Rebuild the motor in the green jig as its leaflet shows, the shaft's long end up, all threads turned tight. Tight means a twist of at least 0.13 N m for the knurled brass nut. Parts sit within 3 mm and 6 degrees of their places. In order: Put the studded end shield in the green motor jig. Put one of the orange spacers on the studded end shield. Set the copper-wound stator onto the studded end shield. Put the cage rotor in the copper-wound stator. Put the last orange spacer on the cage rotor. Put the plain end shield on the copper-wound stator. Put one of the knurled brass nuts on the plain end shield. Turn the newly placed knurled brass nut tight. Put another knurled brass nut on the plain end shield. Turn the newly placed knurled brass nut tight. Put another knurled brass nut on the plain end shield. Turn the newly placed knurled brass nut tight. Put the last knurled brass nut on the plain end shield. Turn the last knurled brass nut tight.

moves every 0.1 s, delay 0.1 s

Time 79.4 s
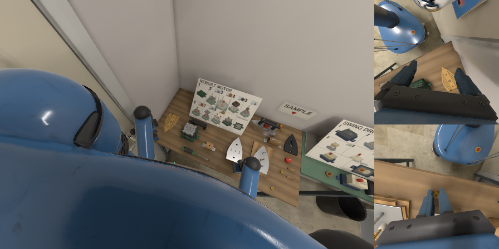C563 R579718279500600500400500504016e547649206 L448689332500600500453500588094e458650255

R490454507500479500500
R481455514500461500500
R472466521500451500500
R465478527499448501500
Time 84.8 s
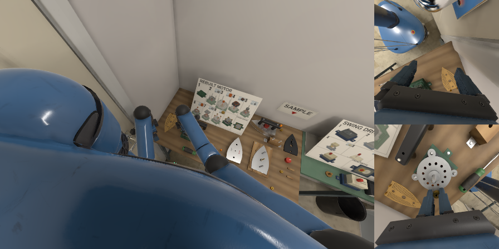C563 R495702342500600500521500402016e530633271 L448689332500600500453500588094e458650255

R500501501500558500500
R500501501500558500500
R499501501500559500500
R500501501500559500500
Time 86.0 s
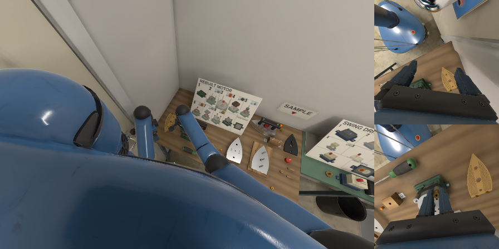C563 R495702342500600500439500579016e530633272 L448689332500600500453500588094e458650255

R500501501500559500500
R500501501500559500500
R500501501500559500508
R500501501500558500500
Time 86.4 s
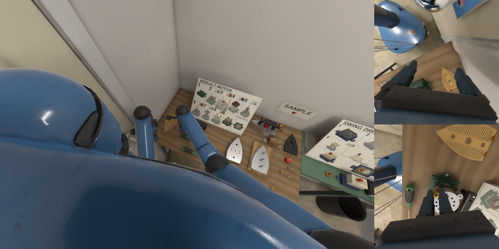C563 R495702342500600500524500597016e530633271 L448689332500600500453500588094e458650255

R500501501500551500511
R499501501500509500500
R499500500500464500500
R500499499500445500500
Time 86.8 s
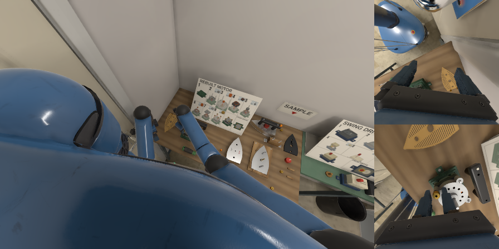C563 R495702342500600500549500587027e530633271 L448689332500600500453500588094e458650254

R501499499500442500500
R500500500500441500500
R500500500500441500500
R500500500500441500500
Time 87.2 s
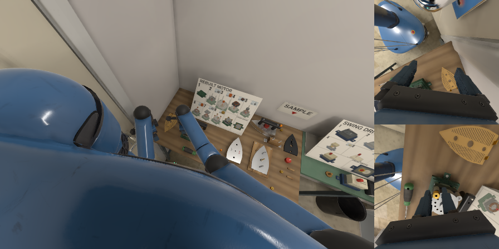C563 R495702342500600500473500596027e530633272 L448689332500600500453500588094e458650255

R500500500500442500500
R500500500500442500500
R500500499500441500500
R500500499500441500500
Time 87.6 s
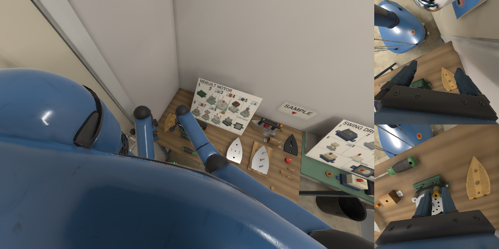C563 R495702342500600500408500539027e530633271 L448689332500600500453500588094e458650255

R500500500500442500500
R500499500500442500500
R500499500500441500500
R500500500500441500500
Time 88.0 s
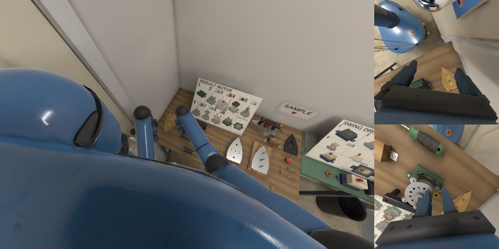C563 R495702342500600500412500452027e530633271 L448689332500600500453500588094e458650255

R500500500500442500500
R500500500500442500500
R500500500500441500500
R500500500500441500500
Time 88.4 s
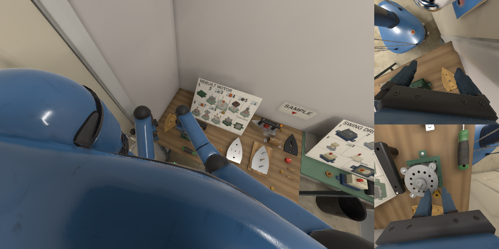C563 R495702342500600500483500401027e530633271 L448689332500600500453500588094e458650255

R501499500500442500500
R501499499501441500500
R500500499501441500500
R500500500500442500500
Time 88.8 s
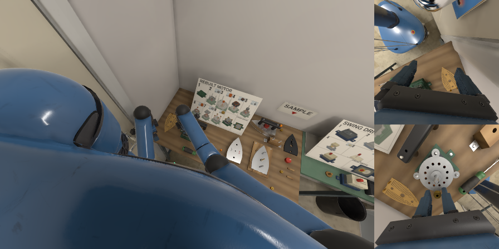C563 R495702342500600500567500426027e531634271 L448689332500600500453500588094e458650255

R500499501500442500492
R500500500500441500500
R500500500500449500483
R500500500500491500500
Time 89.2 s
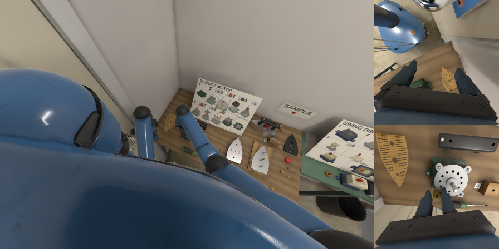C563 R495702342500600500600500505017e530633271 L448689332500600500453500588094e458650255

R500500500500536500500
R500500500500555500500
R499500500500559500500
R499500500500559500500
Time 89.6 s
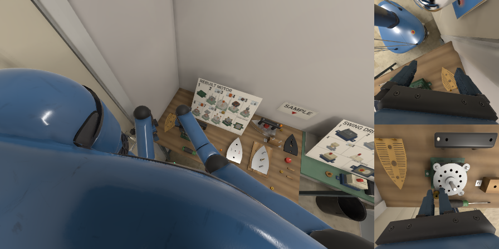C563 R495702342500600500590500456016e530633271 L448689332500600500453500588094e458650255

R499500500500558500500
R499500500500558500500
R499500500500559500500
R499500500500559500500
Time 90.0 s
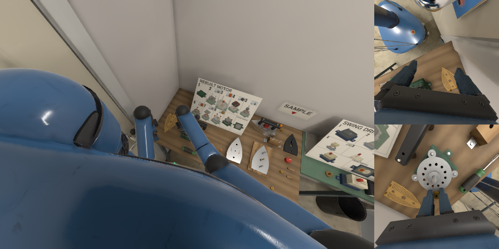C563 R495702342500600500521500402016e530634271 L448689332500600500453500588094e458650255

R499500501500559500500
R499500501500559500500
R499500501500558500500
R499500501500558500500
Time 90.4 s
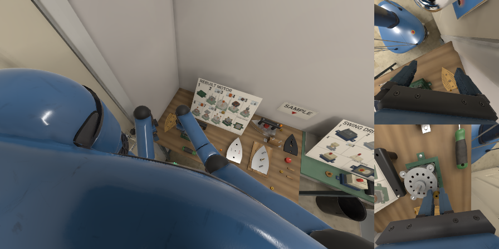C563 R495702342500600500436500423016e530633271 L448689332500600500453500588094e458650255

R499500502501559500500
R499500502501559500500
R499500502501559500500
R499500502501559500500
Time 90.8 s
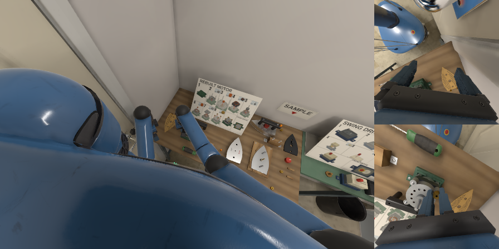C563 R495702342500600500401500513016e530633271 L448689332500600501453500588094e458650255

R500500502501559500500
R500500502500558500500
R500500502500559500500
R500500502501559500500
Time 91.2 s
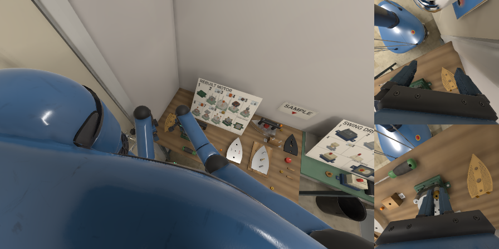C563 R495702342500600499439501579016e530633272 L448689332500600500453500588094e458650255

R500500501501558500500
R500500501501558500500
R501500501501559500510
R501500501500559500500
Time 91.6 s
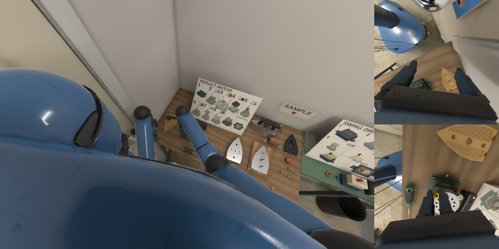C563 R495702342500600500524500597016e530634271 L448689332500600500453500588094e458650255

R500500501500555500500
R500500500501534500500
hold
R500500499500501500500
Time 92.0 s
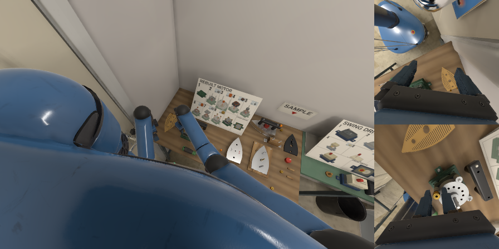C563 R495702342500600500577500564026e531634271 L448689332500600500453500588094e458650255

R500499500
hold
hold
R500500500500475499500
R500500500500450499500
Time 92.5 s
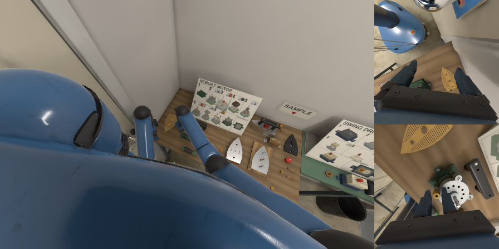C563 R495702342500600500566500575026e530633271 L448689332500600500453500588094e458650255

R500500500500443500500
R500500499500442500500
R500500499500441500500
R500499500500441500500
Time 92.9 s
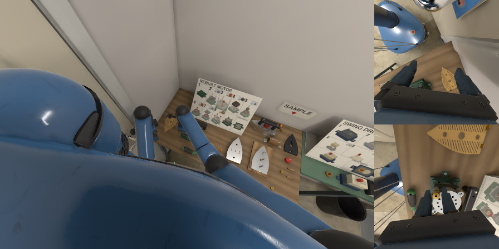C563 R495702342500600500495500600026e530634271 L448689332500600500453500588094e458650255

R500499500500441500500
R500500500499442500500
R500500500499442500500
R500499500500441500500
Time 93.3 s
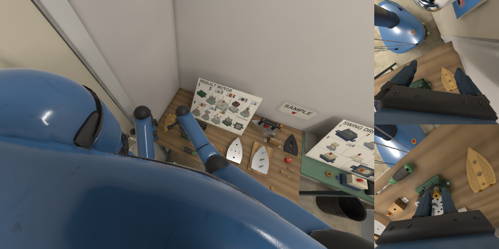C563 R495702342500600500419500558026e530633271 L448689332500600500453500588094e458650255

R500500500500441500500
R500500500500441500500
R500500500500442500500
R500500499500442500500
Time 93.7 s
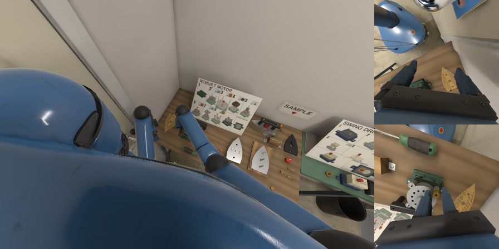C563 R495702342500600500408500462026e530633271 L448689332500600500453500588094e458650255

R500500499500441500500
R500500500500441500500
R500500500500441500500
R500499500500442500500
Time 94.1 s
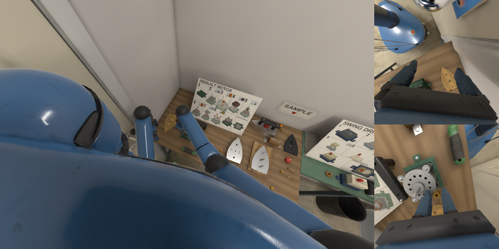C563 R495702342500600500473500404026e530633271 L448689332500600500453500588094e458650255

R500499500501442500500
R500500500501441500500
R500500499500441500500
R500500500500441500500
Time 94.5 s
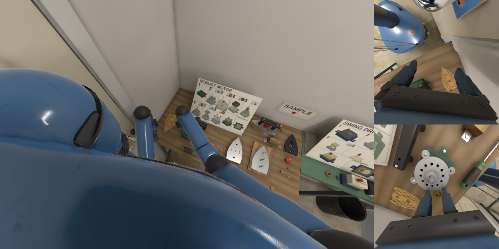C563 R495702342500600500549500413026e530633271 L448689332500600500453500588094e458650255

R500500500500442500500
R500500500500442500493
R500499500500441500500
R501499500500450500483
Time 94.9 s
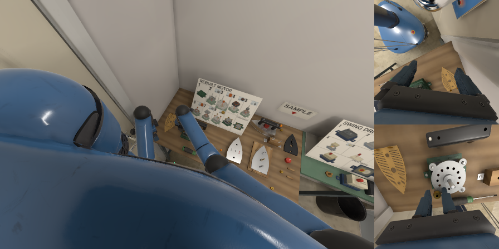C563 R495702342500600500599500484026e530633271 L448689332500600500453500588094e458650255

R500500500500491500500
R500500500501535500500
R500500500501555500500
R500500500500559500500
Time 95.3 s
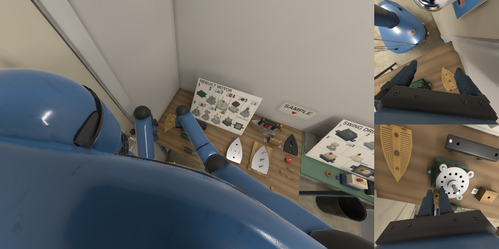C563 R495702342500600500594500466017e530634271 L448689332500600500453500588094e458650255

R499500500500559500504
R499500500500559500500
R499500500500559500500
R499500500500559500500
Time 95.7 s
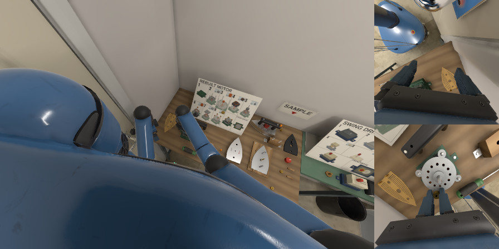C563 R495702342500600500542500409017e530633271 L448689332500600500453500588094e458650255

R499500500500559500500
R499500501500559501500
R499500501500558501500
R499500501501558500500
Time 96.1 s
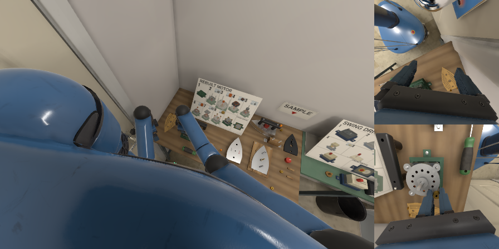C563 R495702342500600500455500411017e530633271 L448689332500600500453500588094e458650255

R499500501500559500500
R499500501500559500500
R499500501501559500500
R499500502501558500500
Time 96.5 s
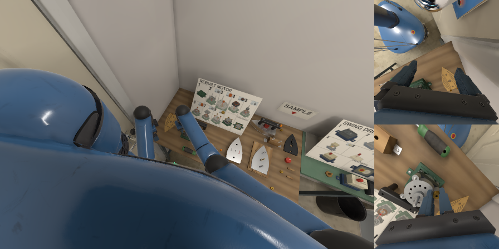C563 R495702342500600500402500480017e530633271 L448689332500600500453500588094e458650255

R499500502501558500500
R500500502501559500500
R500500502501559500500
R500500501500559500500
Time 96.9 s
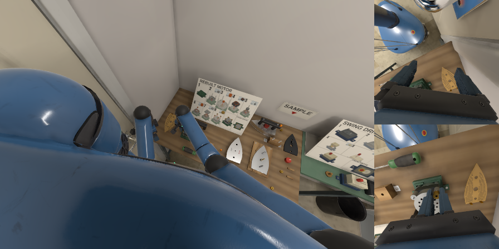C563 R495702342500600500423500564017e530633272 L448689332500600500453500588094e458650255

R500500501501559500500
R500500501501559500500
R500500501501558500500
R500500501501558500507
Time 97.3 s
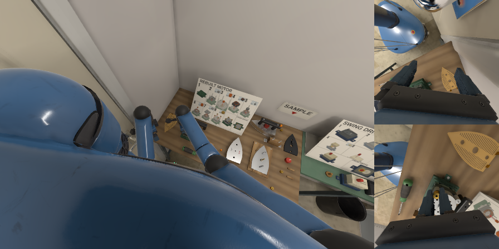C563 R495702342500600500502500600017e530633271 L448689332500600500453500588094e458650255

R500500501501559500500
R500500501500551500510
R500500500500509500500
R500500500501464500500
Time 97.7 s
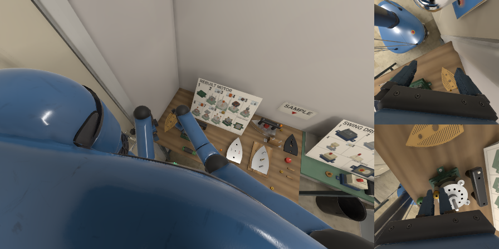C563 R495702342500600500569500572027e530633272 L448689332500600500453500588094e458650255

R500500500501445500500
R500500499500441500500
R500500499499441500500
R500500500500441500500
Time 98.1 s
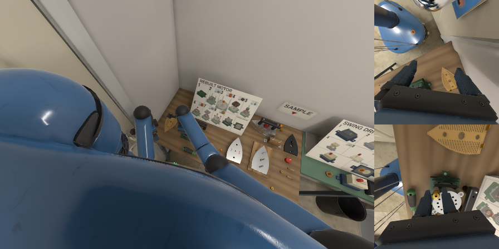C563 R495702342500600500495500600027e530633271 L448689332500600500453500588094e458650255

R500499500500441500500
R501500500500442500500
R500500500500442500500
R500500500500441500500
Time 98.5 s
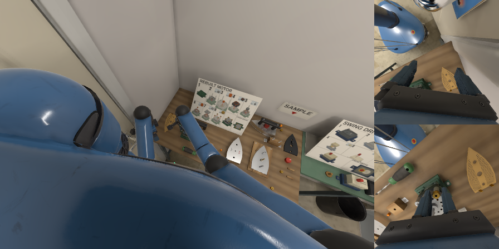C563 R495702342500600500419500558027e530634271 L448689332500600500453500588094e458650255

R500499500500441500500
R500499500500441500500
R500500499500442499500
R500500500500442499500
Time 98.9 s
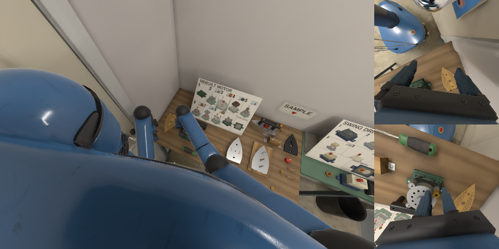C563 R495702342500600500408500462027e530633271 L448689332500600500453500588094e458650255

R500500500500441500500
R500499500500441500500
R500500499500442500500
R500500500500441500500
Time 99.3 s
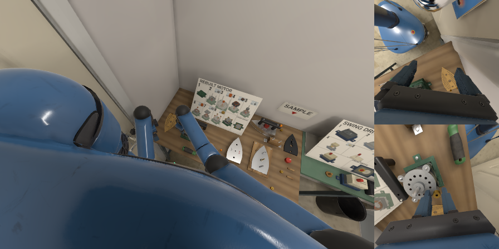C563 R495702342500600500462500408027e530633271 L448689332500600500453500588094e458650255

R500500500500441500500
R500499500500442500500
R500500500500442499500
R500500500500441500500
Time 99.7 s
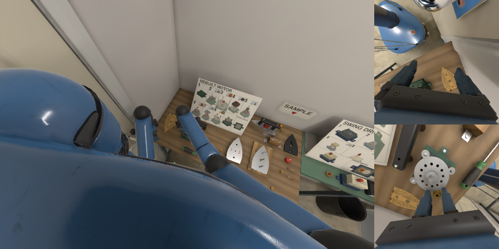C563 R495702342500600500548500412027e530633271 L448689332500600500453500588094e458650255

R500500499500441500500
R501499500500442500483
R500500500500442500500
R500500500500445500500
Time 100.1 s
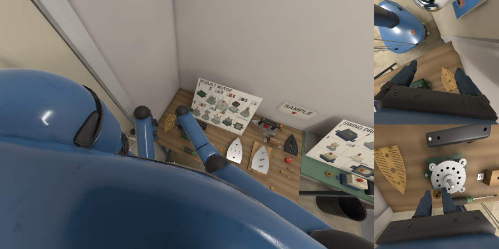C563 R495702342500600500599500484027e530633271 L448689332500600500453500588094e458650255

R500500499500466500500
hold
hold
R500499500500500500500
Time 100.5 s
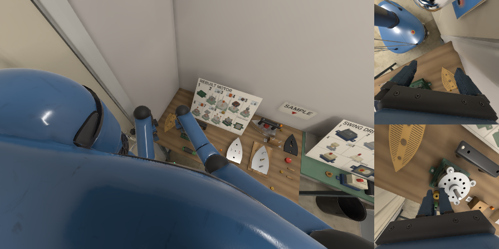C563 R495702342500600500597500525017e530633271 L448689332500600500453500588094e458650255

hold
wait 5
R500498500500525500500
R500499500500550500500
R500499500500558500500
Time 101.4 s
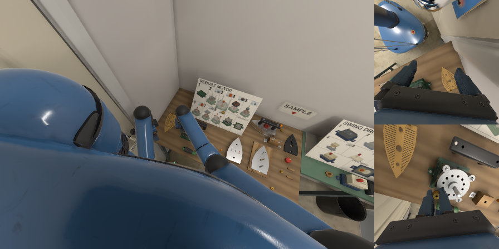C563 R495702342500600500599500487017e530633271 L448689332500600500453500588094e458650255

R499498500501558500500
R499498500501559500500
R499499500500559500500
R499499500500558501500
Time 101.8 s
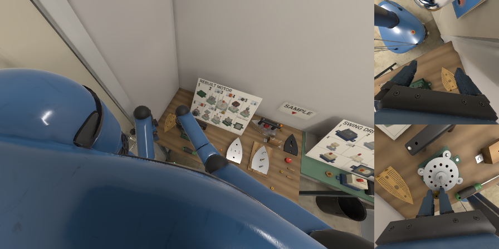C563 R495702342501600500552500415017e530633271 L448689332500600500453500588094e458650255

R499498500500558501500
R499499500500559500500
R499499501500559500500
R499499501500558500500
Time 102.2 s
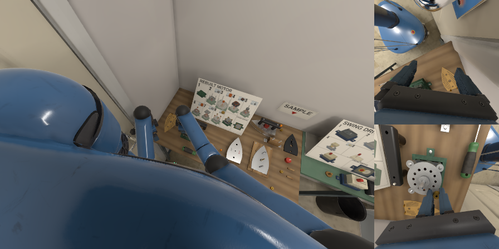C563 R495702342500600500466500406017e530633271 L448689332500600500453500588094e458650255

R499498501501559500500
R499499501501559500500
R499499501500559500500
R499499502501558500500
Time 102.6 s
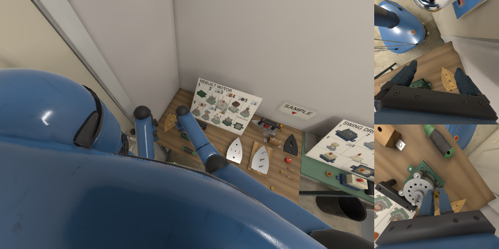C563 R495702342500600499405500468017e530633271 L448689332500600500453500588094e458650255

R499499502501559500500
R499499502501559500500
R500499502501558500500
R500499502501558500500
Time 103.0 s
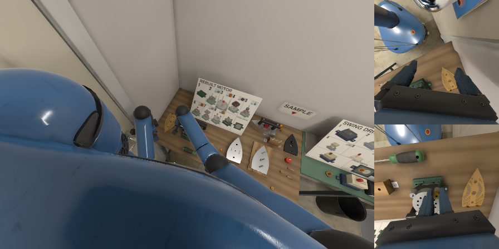C563 R495702342500600500416500554017e530633271 L448689332500600500453500588094e458650255

R500498502501559500500
R500499501501559500500
R500499501501559500500
R500498501501559500500
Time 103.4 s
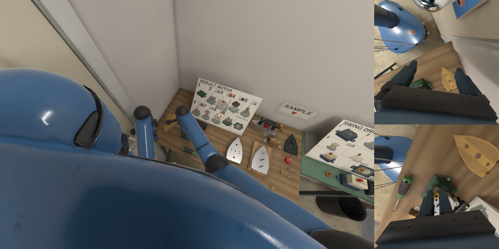C563 R495703342500600500491500600017e530633271 L448689332500600500453500588094e458650255

R500498501501559500507
R501499501500559500500
R500499500500550500510
R500499500501508500500
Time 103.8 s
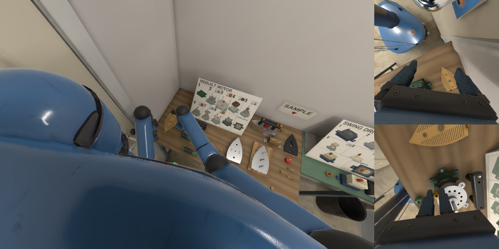C563 R495703342500600500569500573018e530633271 L448689332500600500453500588094e458650255

R500499500500465500500
R501500499500445500500
R501500500500441500500
R500500499500441499500
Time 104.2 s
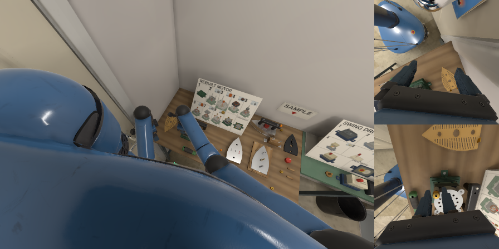C563 R495702342500600500506500600027e530634271 L448689332500600500453500588094e458650255

R500499500500442500500
R500500500500441500500
R500500500500441500500
R500500499500442500500
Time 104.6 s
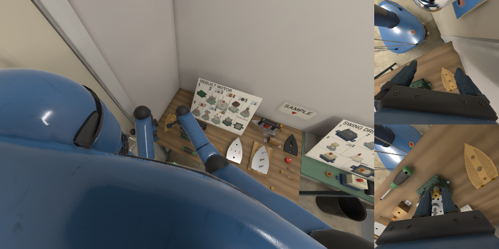C563 R495702342500600500419500558027e530634271 L448689332500600500453500588094e458650255

R500500499500442500500
R500500500500441499500
R500499500500441499500
R500499500500441500500
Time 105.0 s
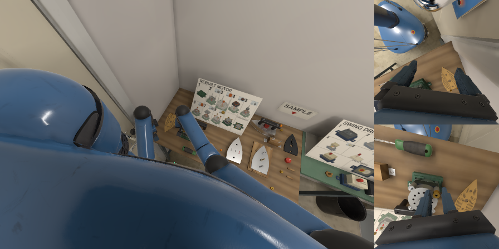C563 R495702342500600500401500483027e530633271 L448689332500600500453500588094e458650255

R500500500500441500500
R500500500500442500500
R500500500500442500500
R500500500500442500500
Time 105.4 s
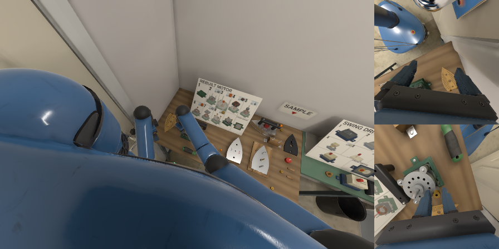C563 R495702342500600500452500413027e530633271 L448689332500600500453500588094e458650255

R500500500500441499500
R500499500500441499500
R500499499500442500500
R500500499500442500500
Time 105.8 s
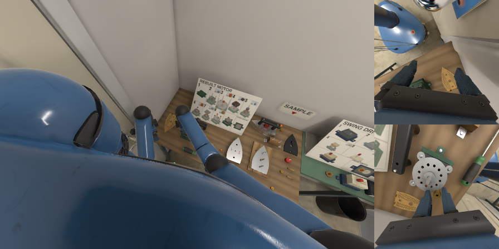C563 R495702342500600500538500408027e530633271 L448689332500600500453500588094e458650255

R501500500500441500500
R500500500500441500500
R500500500500441500493
R500500500500442500500
